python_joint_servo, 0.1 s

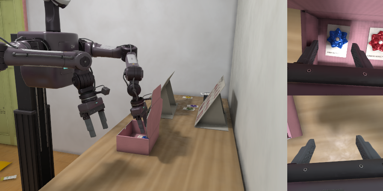R joints 96 73 -101 129 -76 -18 150, 424 -278 150, 31 -3 -95, -9 -100 0, 85. L joints 87 12 -106 82 -72 -16 159, 535 23 64, 26 6 -96, -2 -100 -7, 68. Torso joints 741. Base. Camera 817 -1105 503, -24 94 -23, 97 25 2
right.servo_j([1.681, 1.276, -1.759, 2.260, -1.326, -0.306, 2.615])
right.gripper.move(0.085)
left.servo_j([1.523, 0.202, -1.843, 1.434, -1.255, -0.286, 2.780])
left.gripper.move(0.068)
torso.move(0.741)
base.move(0.000, 0.000, 0.000)

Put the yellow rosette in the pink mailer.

right.servo_j([1.683, 1.274, -1.757, 2.261, -1.331, -0.304, 2.619])
left.servo_j([1.610, 0.321, -1.815, 1.626, -1.313, -0.251, 2.839])
torso.move(0.740)
